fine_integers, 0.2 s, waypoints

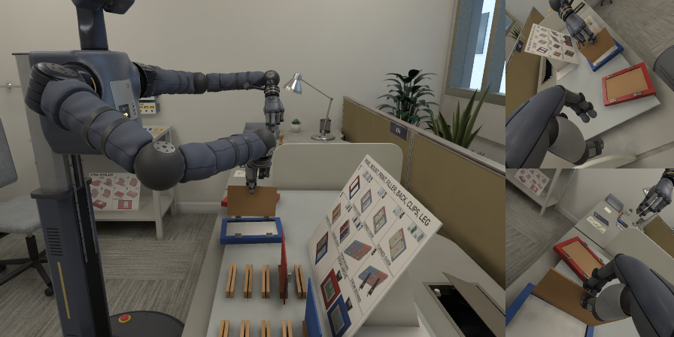R 477 36 162, -7 16 -99, -14 98 17, 0, tips 15 41 124, 23 54 125, 7 53 125, -10 42 56, -22 42 51. L 504 445 266, 0 0 -100, -16 99 0, 32, tips 15 -23 124, 24 -70 125, 7 -71 126, -10 -40 66, -21 -39 59. Base. Camera 600 -990 541, -11 95 -29, 99 11 -1
47704,3566,16202,2186,-30622,-2493,0,1507,4078,12393,2322,5355,12520,656,5349,12508,-1002,4224,5597,-2201,4191,5094,50353,44499,26555,2566,-31293,23,3222,1531,-2331,12397,2358,-7037,12518,688,-7069,12570,-989,-4004,6602,-2149,-3906,5936,0,0,0

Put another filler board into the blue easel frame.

47724,3371,15344,2331,-30576,-2888,0,1704,5906,11586,2173,4404,12120,556,4417,11998,-1013,4243,5584,-2165,4192,5081,50339,44471,26568,2565,-31293,18,3211,1543,-2320,12399,2355,-6981,12517,684,-7056,12568,-990,-4007,6617,-2129,-3906,5937,1,-1,-1
